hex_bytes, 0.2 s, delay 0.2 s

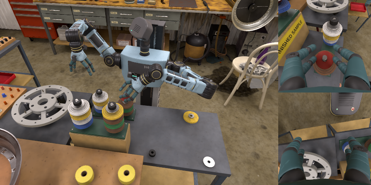R -342 625 898, 0 100 0, 96 0 -29, 112, tips 19 -66 131, 19 66 131, -19 66 131, -19 -66 131. L -81 662 720, -76 64 -7, -10 0 100, 41, tips 19 28 131, 19 -29 131, -19 -29 131, -19 29 131. Base. Camera 1610, 0 67 74, 100 -1 0

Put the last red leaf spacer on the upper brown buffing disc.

8008008008008008000008008008008008008008008008008008008007DC80382480080080088680087D7FF8007857FF80077380E80087C818800800800
